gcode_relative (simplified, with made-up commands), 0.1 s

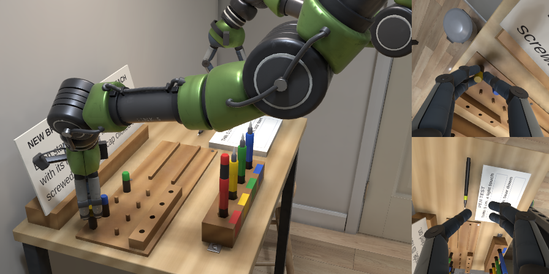R 525 -332 139, 0 1 -100, -97 -25 0, 30, tips 0 -24 145, 12 23 147, -12 23 146. L 632 166 44, -5 7 -100, 57 -82 -9, 4, tips 0 11 144, 12 -9 146, -12 -10 146. Base. Camera 194 777 585, 29 -83 -47, -94 -33 1

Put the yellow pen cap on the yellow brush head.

T1 G91 G1 X0.0 Y0.0 Z0.0 A0.0 B0.0 C0.0 S30.3
T2 G91 G1 X0.2 Y-0.8 Z13.5 A0.0 B0.0 C0.0 S0.0
T2 M100 (index) 0.0 1.1 0.0
